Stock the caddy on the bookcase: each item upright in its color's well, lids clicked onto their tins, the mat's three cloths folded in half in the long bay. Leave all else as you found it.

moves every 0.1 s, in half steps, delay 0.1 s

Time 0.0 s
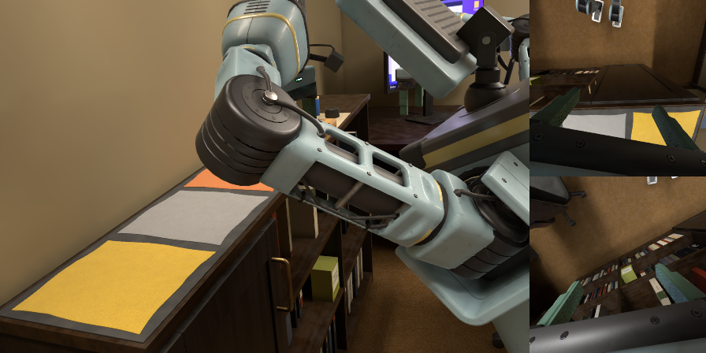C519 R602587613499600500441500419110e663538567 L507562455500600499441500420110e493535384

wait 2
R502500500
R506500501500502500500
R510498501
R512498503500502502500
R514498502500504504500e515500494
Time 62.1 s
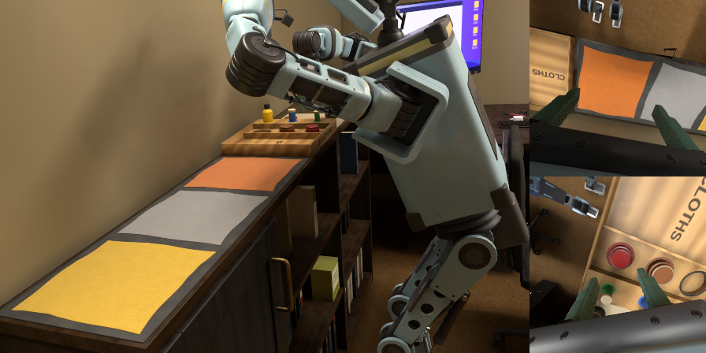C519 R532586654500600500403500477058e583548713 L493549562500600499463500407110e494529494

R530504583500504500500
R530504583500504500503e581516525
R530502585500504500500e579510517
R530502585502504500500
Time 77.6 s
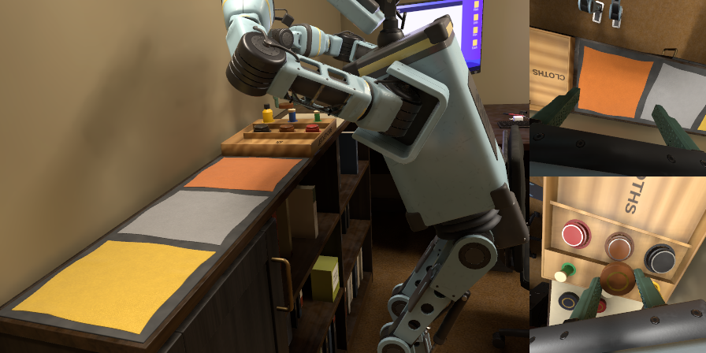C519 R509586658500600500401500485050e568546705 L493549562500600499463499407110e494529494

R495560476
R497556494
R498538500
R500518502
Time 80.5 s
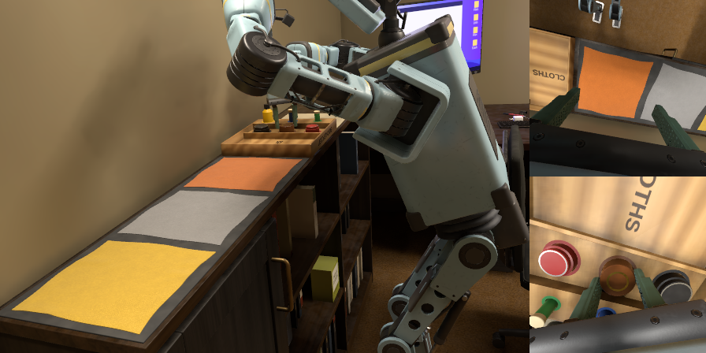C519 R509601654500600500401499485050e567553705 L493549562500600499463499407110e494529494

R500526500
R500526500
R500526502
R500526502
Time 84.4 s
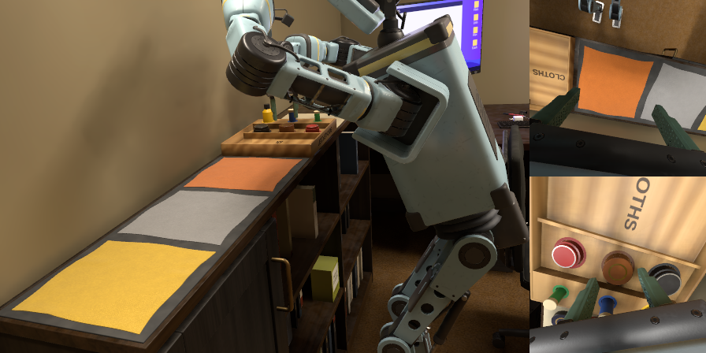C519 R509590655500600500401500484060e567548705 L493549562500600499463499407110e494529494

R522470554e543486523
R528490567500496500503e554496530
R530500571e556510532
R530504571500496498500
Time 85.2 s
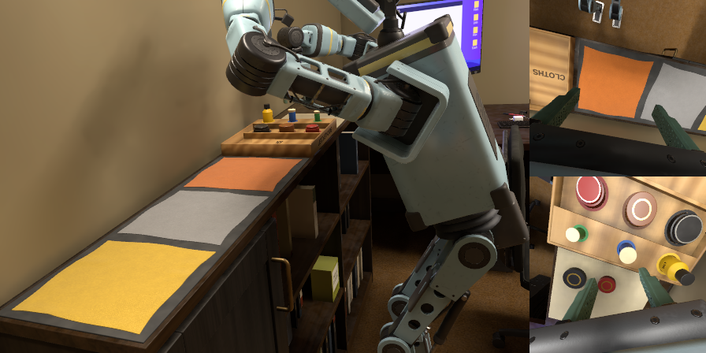C519 R521585683500600500402500479063e589550715 L493549562500600499463500407110e494529494

R528522563500496500500
R522540552500496500500
R514560533
R506570513e519520506
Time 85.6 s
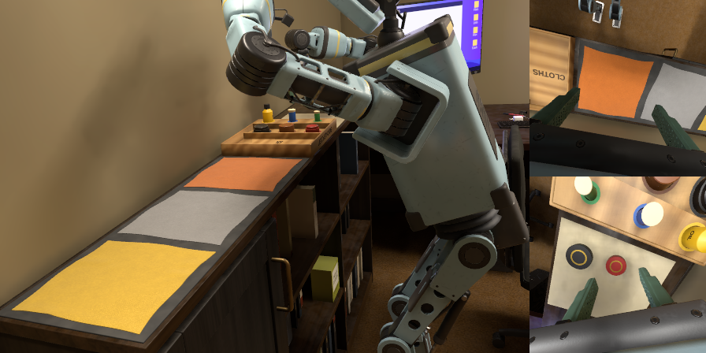C519 R526590695500600500403500476063e598555718 L493549562500600499463499407110e494529494

R500574502e515516504
R500564500
R500548500
R500534500
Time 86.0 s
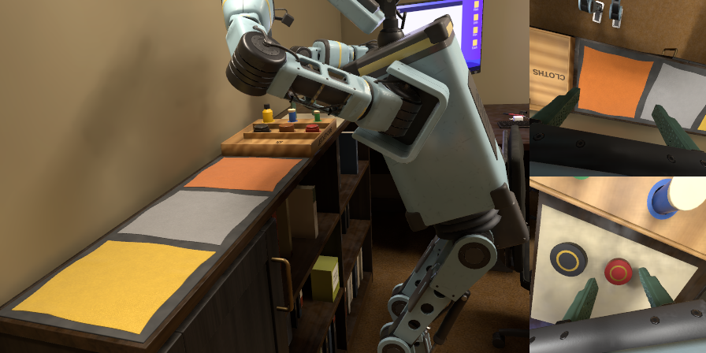C519 R527605696500600500403500476063e600559718 L493549562500600499463499407110e494529494

R500516500
hold
hold
hold
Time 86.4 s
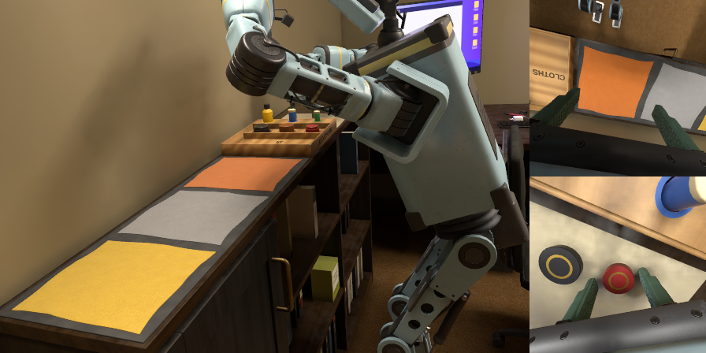C519 R527608696500600500403500476063e600560718 L493549562500600499463499407110e494529494

R500500500500500500491
hold
hold
R500500500500500500491
hold
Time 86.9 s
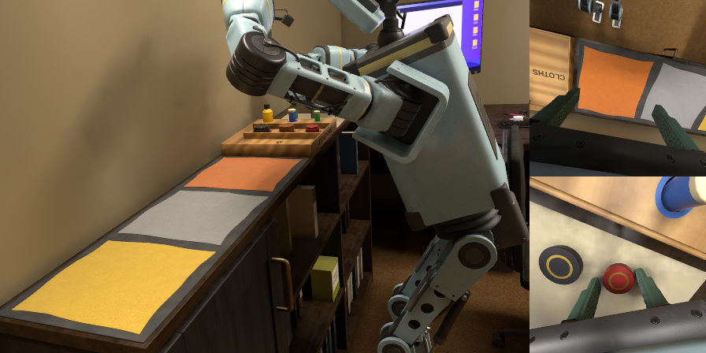C519 R527608696500600500403500476047e600560718 L493549562500600499463499407110e494529494

R500500500500500500491
hold
hold
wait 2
R500484500
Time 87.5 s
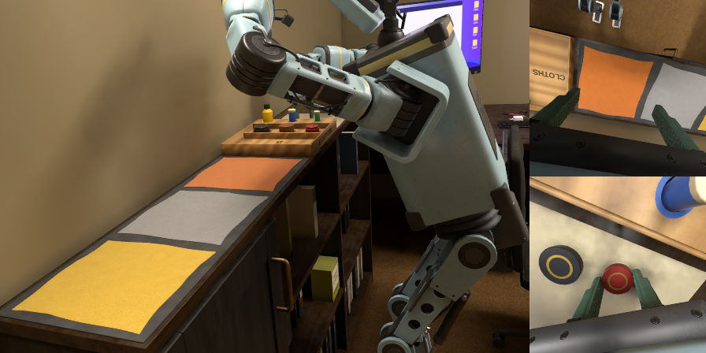C519 R527608696500600500403500476044e600560718 L493549562500600499463499407110e494529494

R498464500
R498442500
R500426498
R501418488
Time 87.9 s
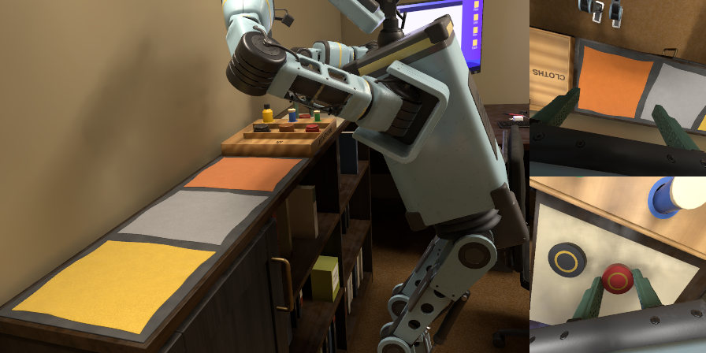C519 R527599696500600500403500476044e599556718 L493549562500600499463499407110e494529494

R499422476
R503444453e479472492
R504468431e479474492
R506486417
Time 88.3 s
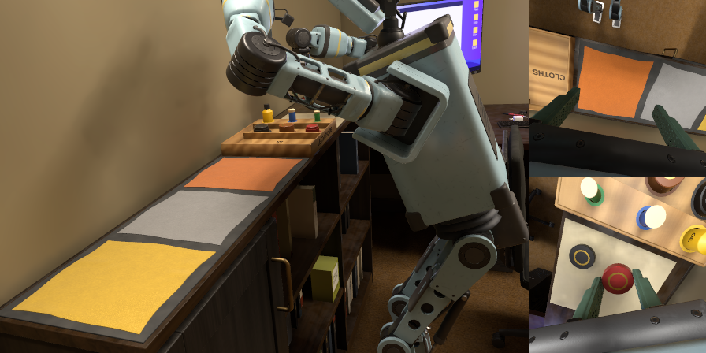C519 R527585689500600501403500476044e595551717 L493549562500600499463499407110e494529494

R506494413498500500500
R506498415
R506502415
R506502413
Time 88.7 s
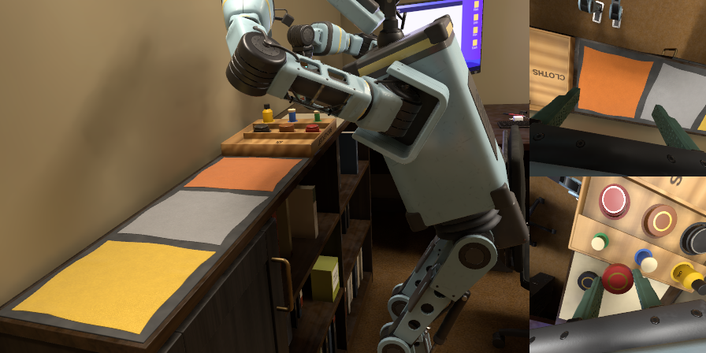C519 R528584670500600500403500476044e587548714 L493549562500600499463499407110e494529494

R506500413
R506506417
R507518423e455486475
R504540449
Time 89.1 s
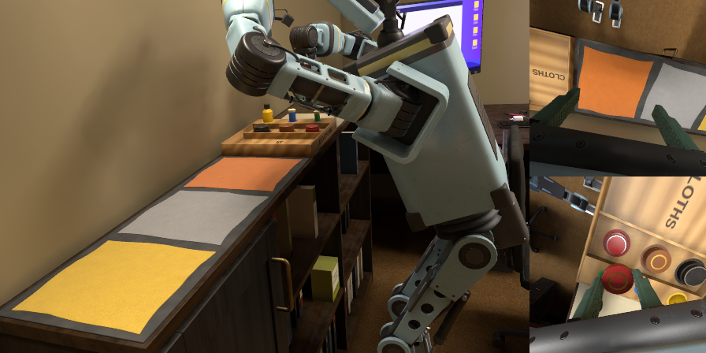C519 R529585652500600500403500476044e576545709 L493549562500600499463499407110e494529494

R501556476
R501554494
R502538500
R500520502
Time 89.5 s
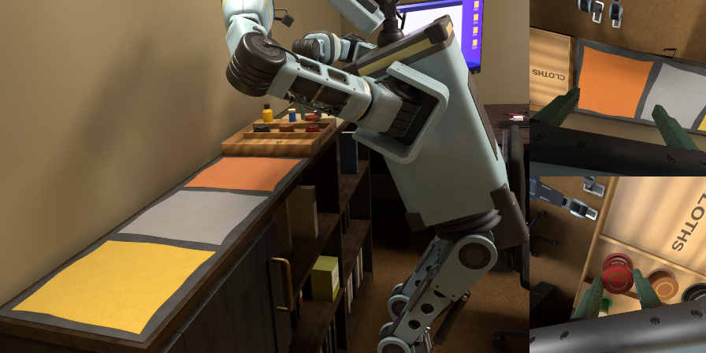C519 R530595646500600500403500476044e574550709 L493549562500600499463499407110e494529494

hold
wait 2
R500500500
R500504500
R500508500
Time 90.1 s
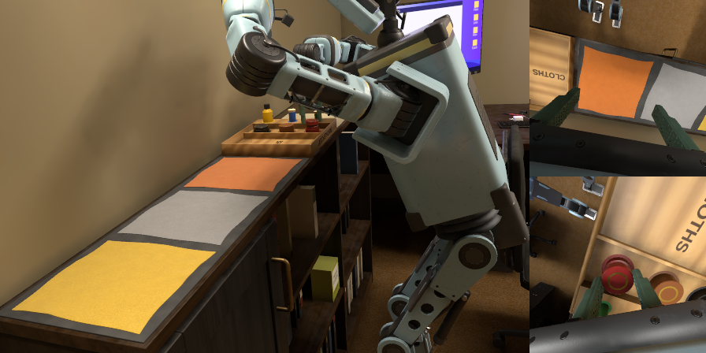C519 R530597647500600500403500476044e574550709 L493549562500600499463499407110e494529494

R500510500
R500510500
R500512500
R500512500
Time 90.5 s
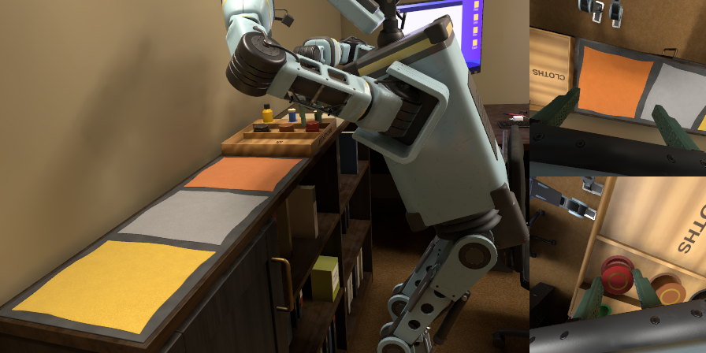C519 R530599647500600500403500476044e574551709 L493549562500600499463499407110e494529494

R500510500
R500506500
R500500500
hold
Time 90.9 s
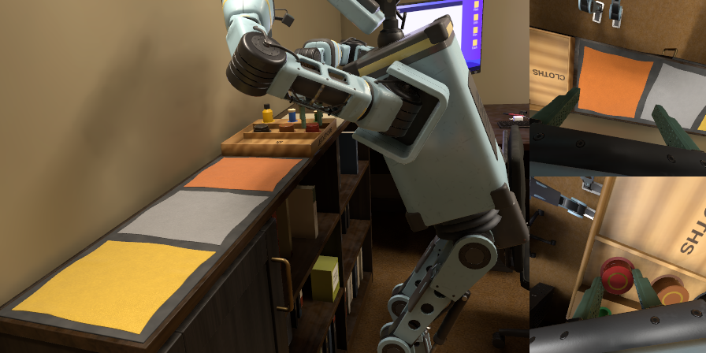C519 R530600647500600500403500476044e574552709 L493549562500600499463499407110e494529494

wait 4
R500502500
R500506500
R500512500
R500518500
R500520500
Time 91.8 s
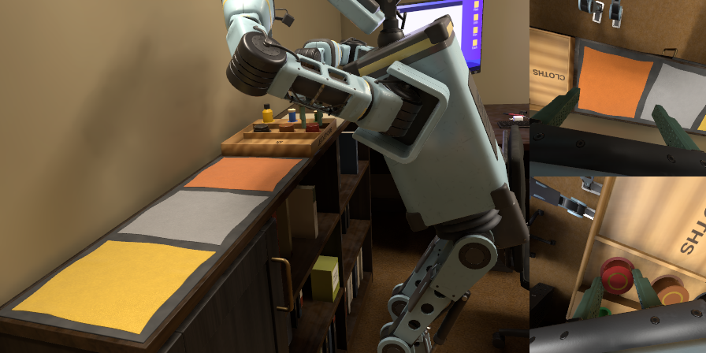C519 R530601647500600500403500476044e574552709 L493549562500600499463499407110e494529494

R500522500
hold
R500522500
R500522500
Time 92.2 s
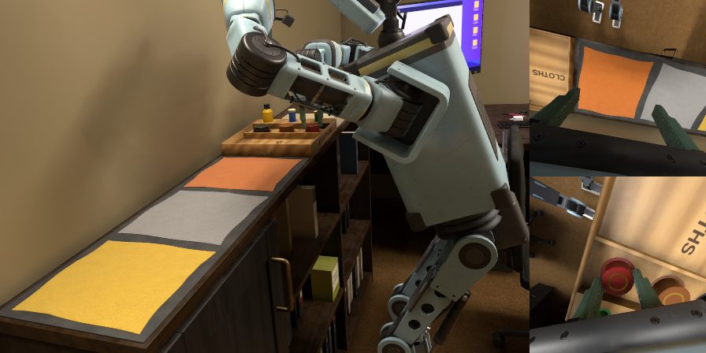C519 R530601647499600500403499476045e574552710 L493549562500600499463499407110e494529494

R500522500
R500522500
R500522500
R500522500
R500524500
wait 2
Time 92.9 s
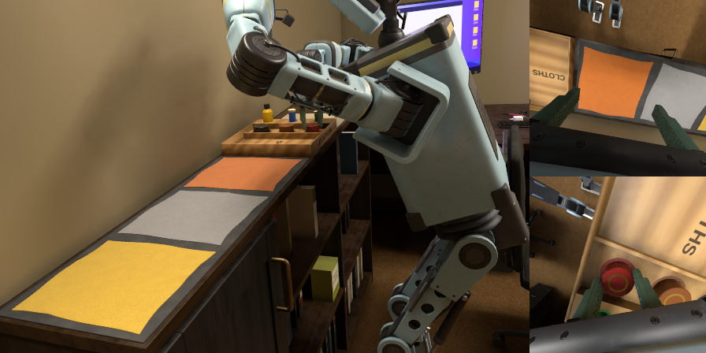C519 R530602647499600500403499476044e574553710 L493549562500600499463499407110e494529494

R500518500
R500512500
R500506500
R500500500
R500494500
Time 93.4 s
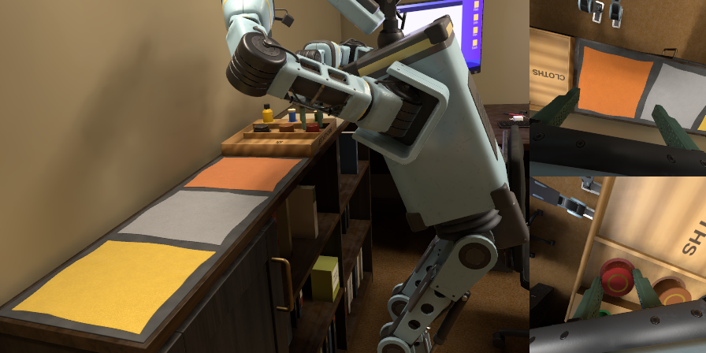C519 R530602647500600500403500476044e574553710 L493549562500600499463499407110e494529494

R500490500
hold
hold
hold
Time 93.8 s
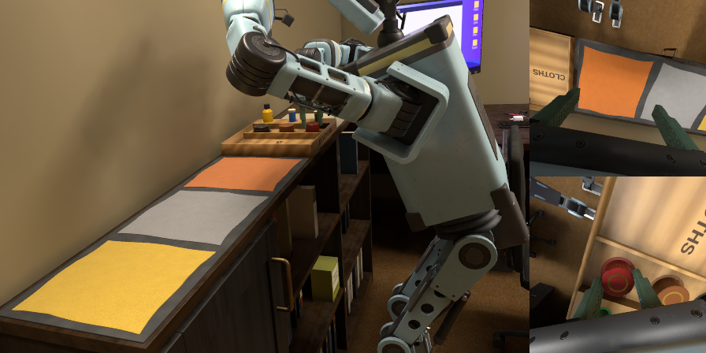C519 R530600647500600500403500476044e574552709 L493548562500600499463499407110e494529494

R500502500
R500506500
R500508500
R500506500
hold
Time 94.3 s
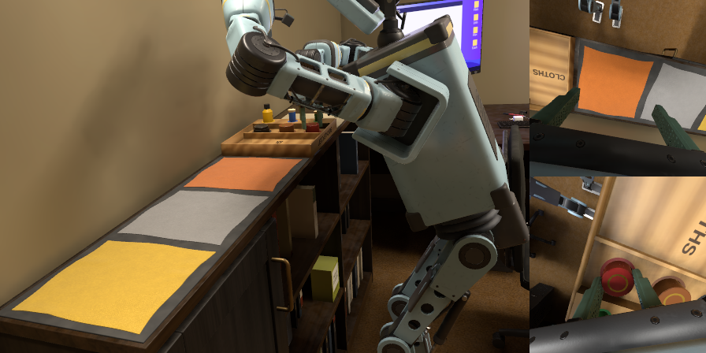C519 R530602647500600500403500476044e574553710 L493549562500600499463499407110e494529494

hold
hold
R500500500500500500510
hold
hold
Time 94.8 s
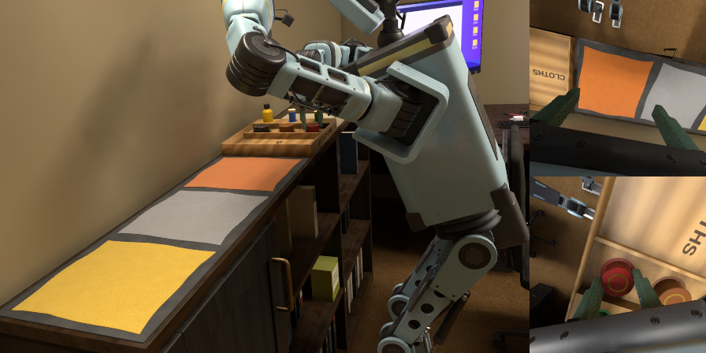C519 R530602647500600500403500476054e574553710 L493549562500600499463499407110e494529494

hold
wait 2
R500486500
R500470500
R500448500
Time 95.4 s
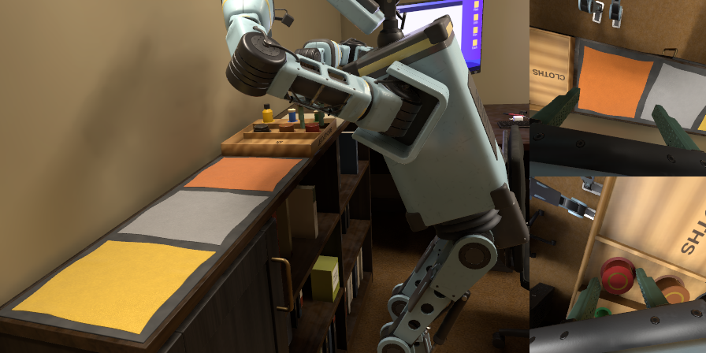C519 R530598647500600500403500476054e574551709 L493549562500600499463499407110e494529494

R500436504502500500503
R507440521502502500500
R515456543500504498504
R523476562500504500500
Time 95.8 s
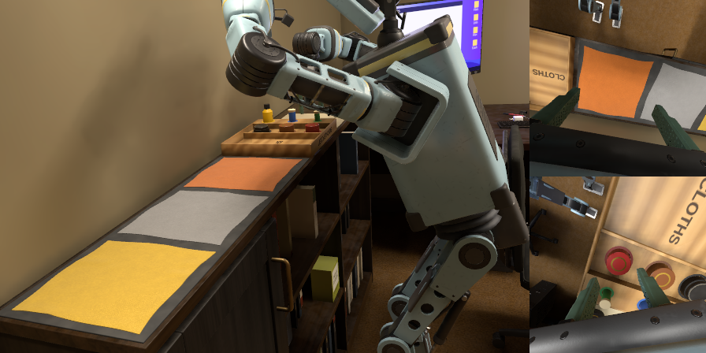C519 R531586651500600500403500478061e578547710 L493549562500600499463500407110e494529494

R526494571500504500503
R527502573500506500500e570512526
R526502571500506500504e571514524
R526502571500506500500e569512518
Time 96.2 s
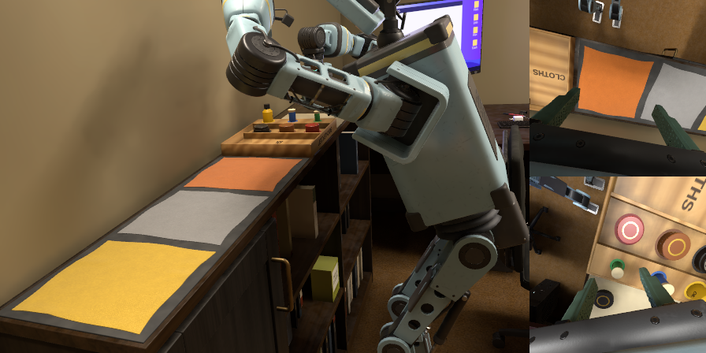C519 R537586667500600500402500481068e593550716 L493549562500600499463499407110e494530494

R526502571500506498503
R525502572500506500500
R525504572502506500503
R524516568502506500500
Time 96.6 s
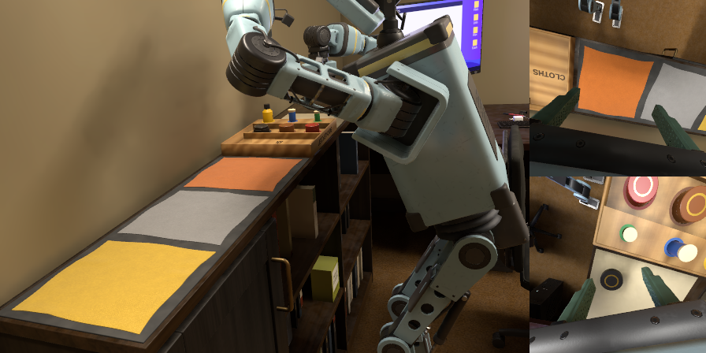C519 R543586682500600500401500486074e607553719 L493549562500600499463500407110e494529494

R521534558500504500500
R514554537
R506568517
R503572506
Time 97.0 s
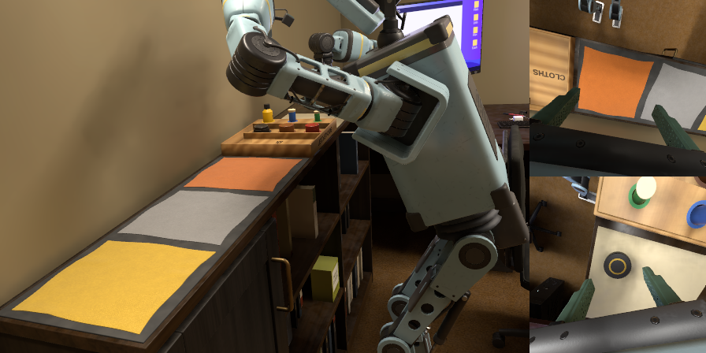C519 R546597691500600500401500488074e616558719 L493549562500600499463499407110e494530494

R500566502
R500548500
R502532500
R502516500
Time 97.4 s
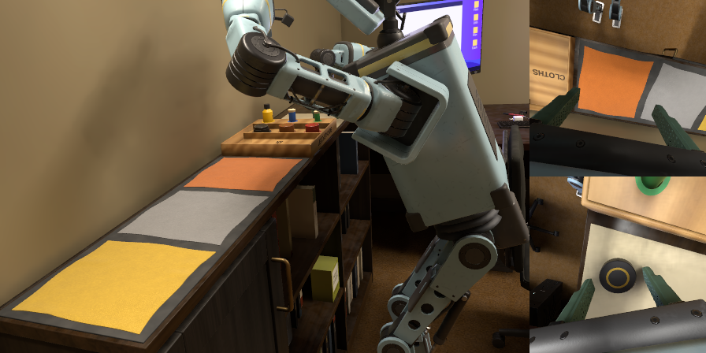C519 R546608691500600500401500488074e618561719 L493549562500600499463499407110e494529494

hold
R498500498
hold
R500500500500502500491
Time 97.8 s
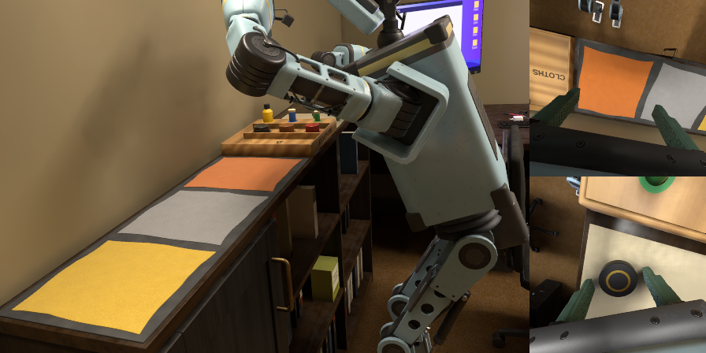C519 R546608691500600500401500488074e618562719 L493549562500600499463499407110e494529494

hold
hold
R500500500500500500491
hold
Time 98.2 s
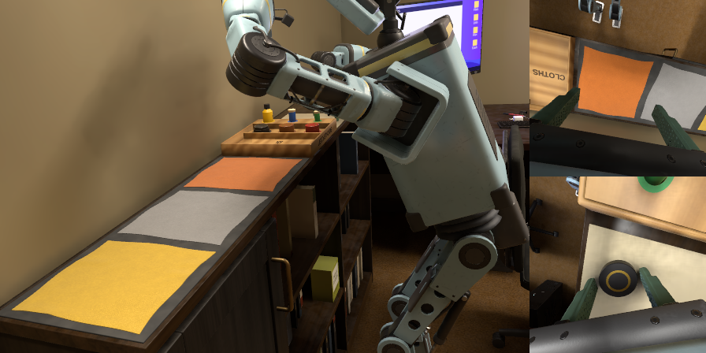C519 R546608691500600500401500488056e618562719 L493549562500600499463499407110e494529494

R500500500500500500491
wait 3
R500500500500500500491
hold
hold
R500482500
